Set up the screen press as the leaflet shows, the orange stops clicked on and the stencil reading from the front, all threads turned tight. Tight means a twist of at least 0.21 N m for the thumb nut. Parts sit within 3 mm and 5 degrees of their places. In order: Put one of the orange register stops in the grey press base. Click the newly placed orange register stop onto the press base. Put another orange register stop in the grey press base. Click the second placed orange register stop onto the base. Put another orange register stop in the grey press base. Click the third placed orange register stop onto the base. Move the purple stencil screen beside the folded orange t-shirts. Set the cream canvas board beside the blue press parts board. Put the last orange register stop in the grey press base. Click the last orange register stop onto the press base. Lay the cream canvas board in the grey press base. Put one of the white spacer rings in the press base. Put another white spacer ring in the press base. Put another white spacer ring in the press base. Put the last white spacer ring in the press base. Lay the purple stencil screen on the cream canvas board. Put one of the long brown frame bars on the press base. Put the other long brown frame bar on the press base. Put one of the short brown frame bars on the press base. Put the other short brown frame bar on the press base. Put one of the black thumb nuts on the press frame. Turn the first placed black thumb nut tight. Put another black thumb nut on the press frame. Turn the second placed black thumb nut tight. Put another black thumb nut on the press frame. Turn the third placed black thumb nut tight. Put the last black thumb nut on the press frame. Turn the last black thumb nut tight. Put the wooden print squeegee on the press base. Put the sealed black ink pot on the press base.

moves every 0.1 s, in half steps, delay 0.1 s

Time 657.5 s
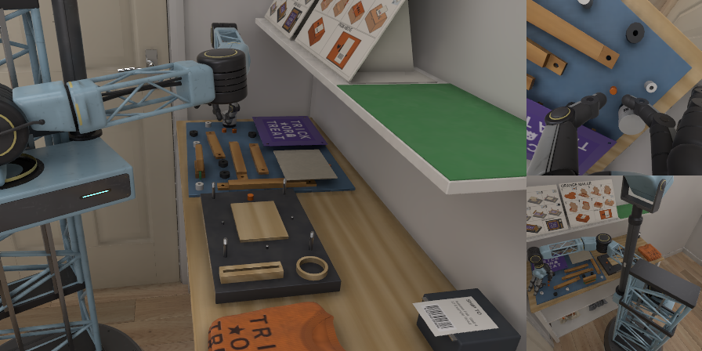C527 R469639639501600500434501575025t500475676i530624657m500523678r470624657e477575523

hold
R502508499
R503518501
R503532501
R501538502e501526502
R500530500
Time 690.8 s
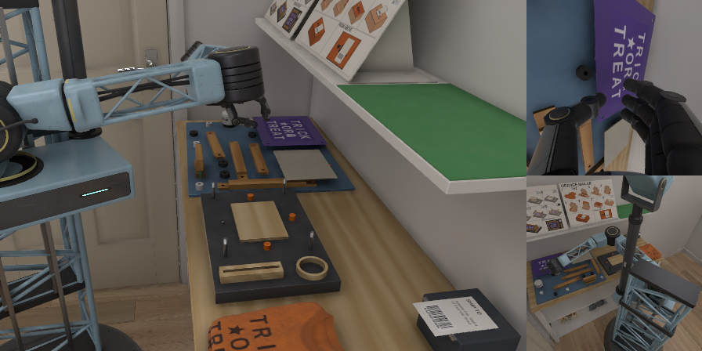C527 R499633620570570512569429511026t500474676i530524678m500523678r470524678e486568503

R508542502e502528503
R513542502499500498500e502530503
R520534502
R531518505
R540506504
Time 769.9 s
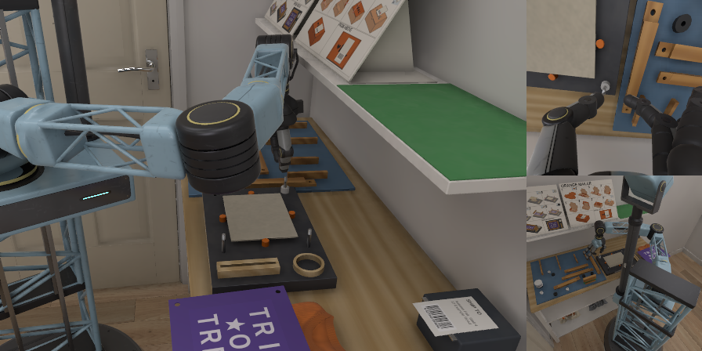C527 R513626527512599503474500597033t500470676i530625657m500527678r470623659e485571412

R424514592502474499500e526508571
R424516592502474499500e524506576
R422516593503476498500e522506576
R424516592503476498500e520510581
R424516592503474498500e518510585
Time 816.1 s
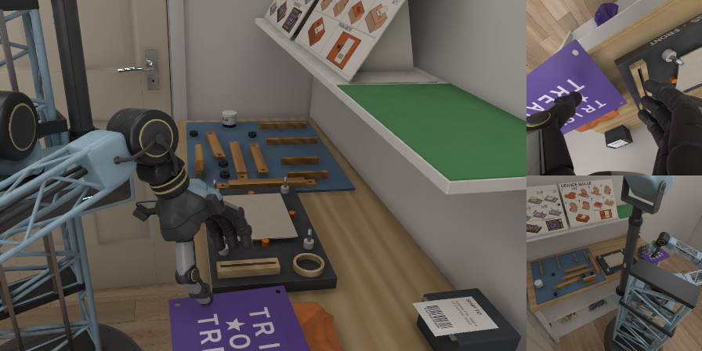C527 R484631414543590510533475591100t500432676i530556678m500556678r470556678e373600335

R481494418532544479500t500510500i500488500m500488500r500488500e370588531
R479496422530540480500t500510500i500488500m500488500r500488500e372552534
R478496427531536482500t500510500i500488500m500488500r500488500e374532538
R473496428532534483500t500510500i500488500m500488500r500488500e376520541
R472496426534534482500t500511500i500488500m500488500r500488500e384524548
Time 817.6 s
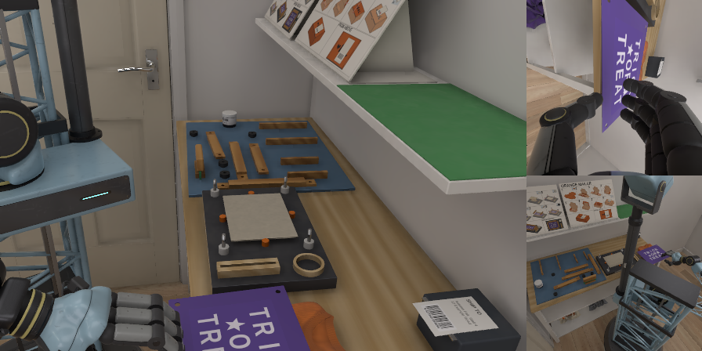C527 R467638369579558518556419514031t500469676i530523678m500523678r470523678e300625363

Rt500501500
Rt500503499i500499500m500498500r500498499
Rt500502500i500501500m500501500r500501500
R500502500i500499500m500499500r500499500
R503512501t500505499i500498500m500498500r500498500
R508524505t500501500i500501500m500501500r500501500
R521534508i500501500m500501500
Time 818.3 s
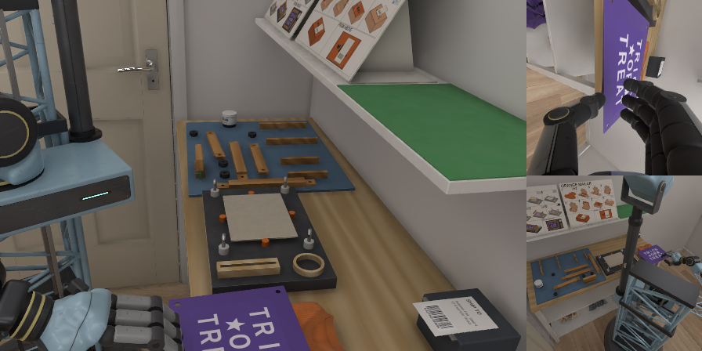C527 R467639369579558518556419514026t500474676i530523678m500523678r470523678e299625363

R539532511500502500500e527486475
R555518514e543462456
R557498513e552470455
R537480508
R516472504
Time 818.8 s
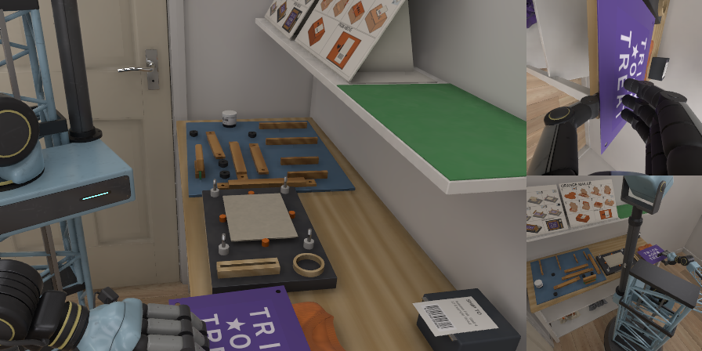C527 R478645373579558518557419513026t500474676i530524678m500524678r470524678e308622356

R504476502
R502486499
hold
R500498500
Rt500499500m500499500
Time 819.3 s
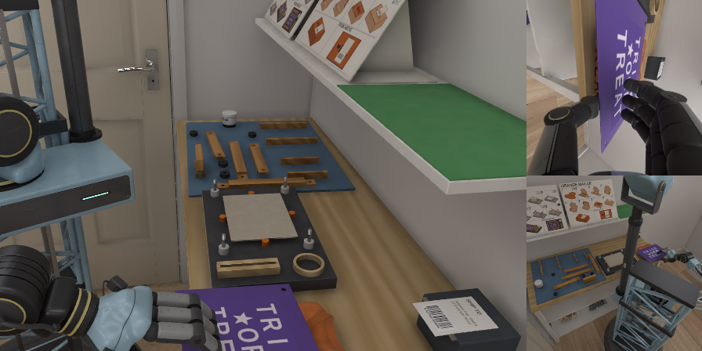C527 R480640373579558518557419513026t500474676i530524678m500524678r470524678e311618353

Ri500496500m500496500r500496500
Rm500495500
Ri500495500m500495500r500496500
Ri500495500m500495500r500496500
Ri500495500m500495500r500496500
Ri500495500m500495500r500496500
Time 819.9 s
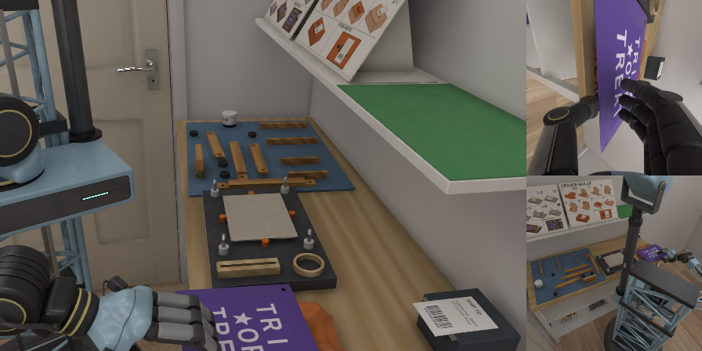C527 R480640373580558518556419513021t500473676i530518678m500518678r470519678e311618353

Ri500495500m500495500r500496500
Ri500495500m500495500r500496500
Ri500495500m500495500r500496500
Ri500495500m500495500r500496500
Ri500495500m500495500r500496500
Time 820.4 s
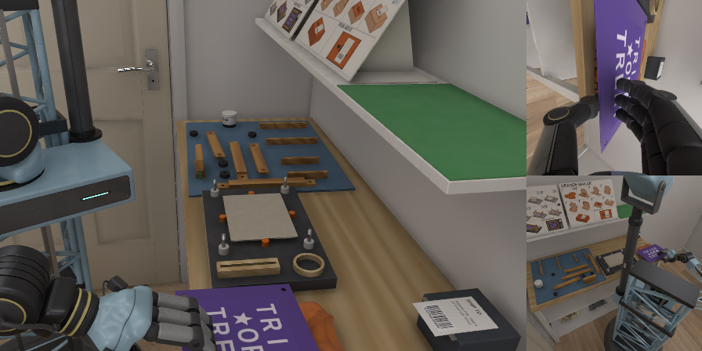C527 R480640373580558518556419513014t500473676i530511678m500510678r470514678e311618353

Ri500496500m500497500r500496500
Rr500495500
Ri500499500r500501500
Rt500509497i500496498m500495498r500497498
Rt500519493i500491495m500490495r500492496
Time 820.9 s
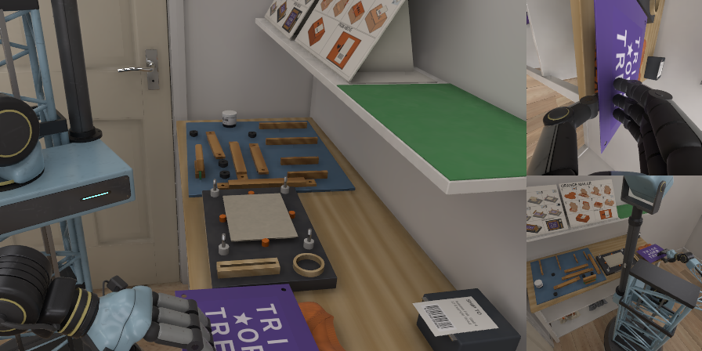C527 R480640373580558518556419513010t500473676i530507678m500507678r470510678e311618353

Rt500529488i500486493m500485493r500486494
Rt500525489i500487494m500486493r500488495
Rt500524489i500486494m500484493r500490496
R500502500498500501500i500485493m500483492
Rr500489495
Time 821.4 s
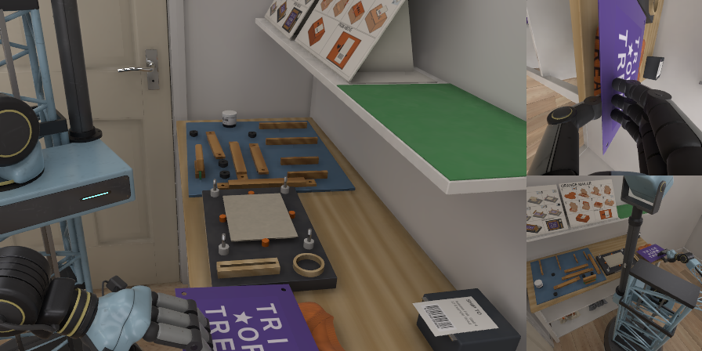C527 R480640373580557518556418513000t500481674i530504677m500504677r470504676e310619354

R500500500
hold
R500492500
R500478500e507482491
R503456501e510468485
R505434501e513448478
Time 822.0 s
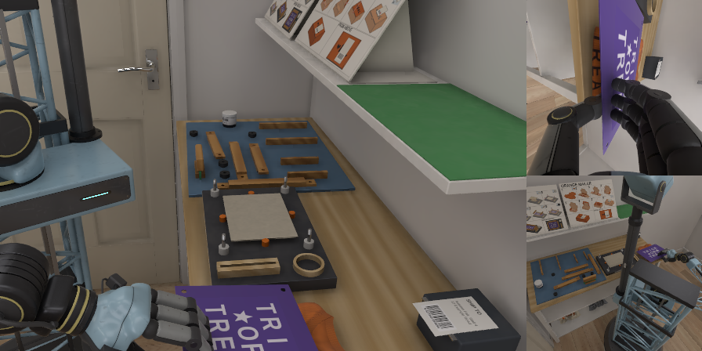C527 R480638373580557518556418513000t500481674i530503676m500504677r470504676e310618353

R516422504499500503500e527438470
R530418508e542442466
R546422510i500485493m500483492r500489495e556442462
R554426512e564440462
R548428511e556444469
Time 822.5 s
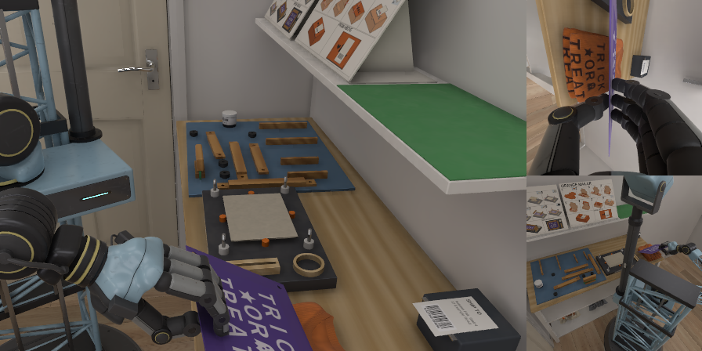C527 R486618374579558517557419513000t500484672i530502676m500503677r470504676e319603346

R535424507e545450478
R519432505t500519491m500483491r500487493
R511446503
R504464500
R502480499
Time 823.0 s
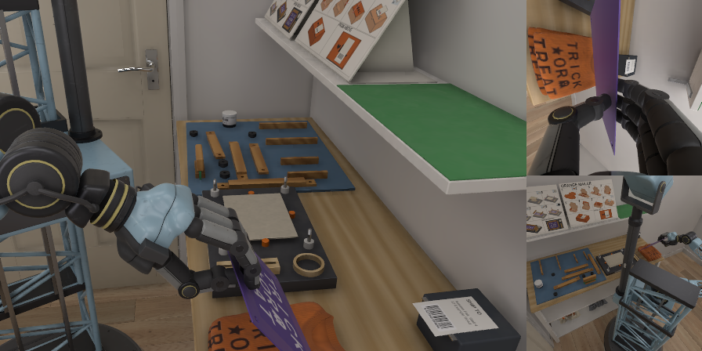C527 R494600377579559517557419514000t500484672i530502677m500502677r470504676e330589340

R500490500
hold
Rt500518493r500486493
hold
hold
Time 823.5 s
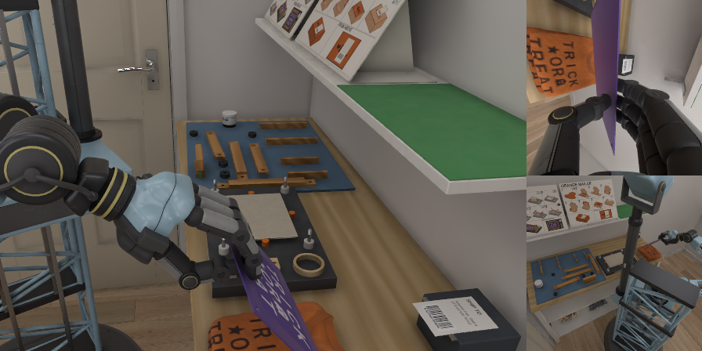C527 R495597376579558517557419514000t500484672i530502677m500502677r470504676e330587340

Re498488501
Re492462502
Re484442507
R500500500e483426510
Re486432511
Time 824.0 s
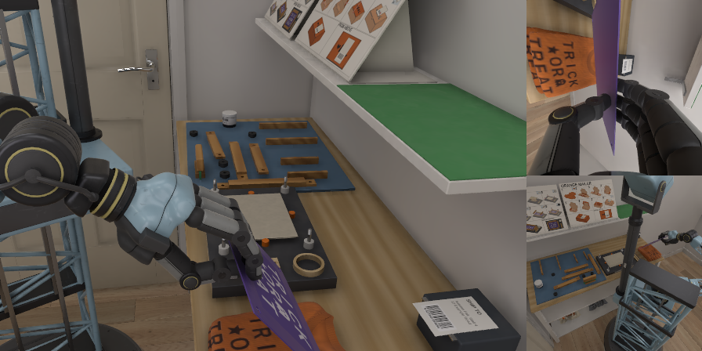C527 R495598376579558517557419514000t500484672i530502677m500502677r470504676e329581341

Re488436512
Re491440512
Re492440514
Re495440515
Rm500482490r500485492e495442515
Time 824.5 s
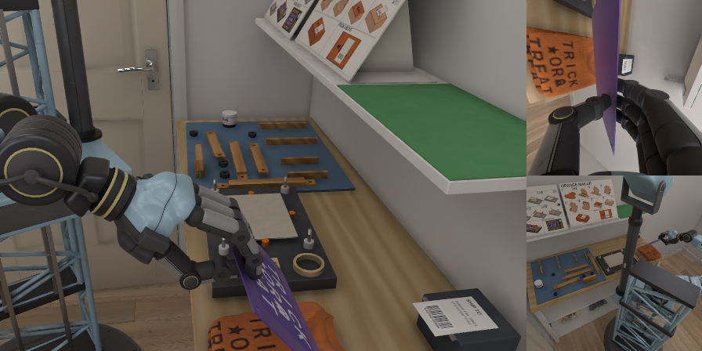C527 R495598377579558517557419514000t500484672i530502677m500502677r470504676e326564344

R500498500e498444515
Re499444517
Re501446518
Re501448518
Re503452517
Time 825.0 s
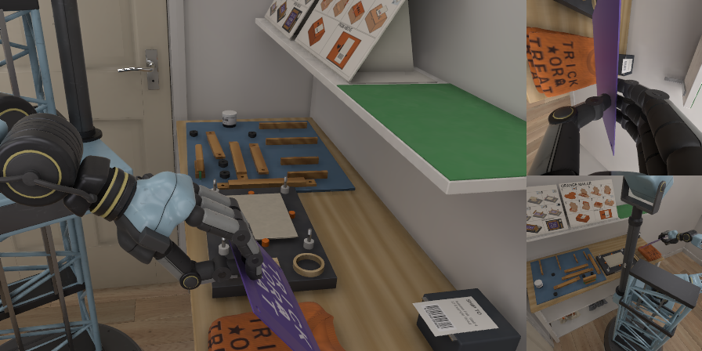C527 R495597377579558517557419514000t500484672i530502677m500502677r470504676e325548348

Rt500517493e503454517
Re505460516
hold
hold
hold
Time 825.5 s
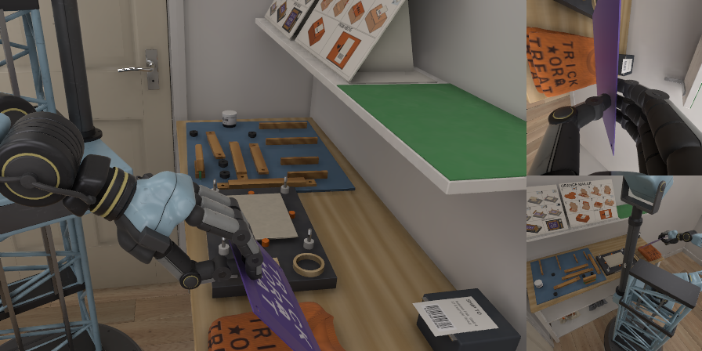C527 R495597377579558517557419514000t500484672i530502677m500502677r470504676e326537352

R502488503
R505478513
R516478539
R529484564e547422524
R538492575t500516494i500485492m500481489r500484491e560422523
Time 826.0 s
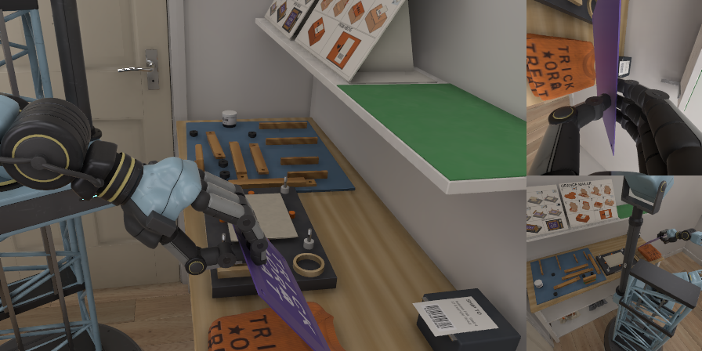C527 R497594382579558517557419514000t500484672i530502677m500502677r470504676e329532354

R542496578e569434517
R540500576e569450510
R540502576e565486492
R538502575501500497500e563520472
R543504579502502496500e571550455
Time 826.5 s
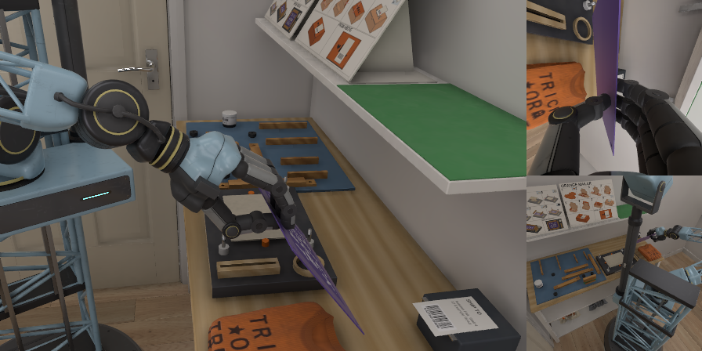C527 R508594403579558517557419514000t500484673i530502677m500502677r470504676e346517357

R547506591503502493500e586572444
R551508598502502492500e604592440
R551508598503502489500
R549512599502502487500
R548512600503502486500
